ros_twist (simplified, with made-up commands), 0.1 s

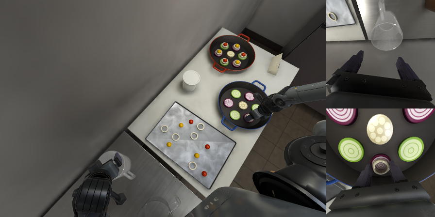R 127 -633 1035, 0 0 -100, -15 -99 0, 51. L 336 144 1291, 42 0 -91, 0 100 0, 94. Base. Head -35 69. Camera 206 -32 1893, 30 -21 -93, -57 -82 0

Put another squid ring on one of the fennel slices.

right_twist: {linear: {x: -0.003, y: 0.119, z: 0.105}, angular: {x: 0.00, y: 0.00, z: 0.00}}
right_gripper: {position: 0.051}
left_twist: {linear: {x: 0.000, y: 0.000, z: 0.000}, angular: {x: 0.00, y: 0.00, z: 0.00}}
left_gripper: {position: 0.094}
cmd_vel: {linear: {x: 0.000, y: 0.000}, angular: {z: 0.00}}
head: {pan: 0.00, tilt: 0.00}
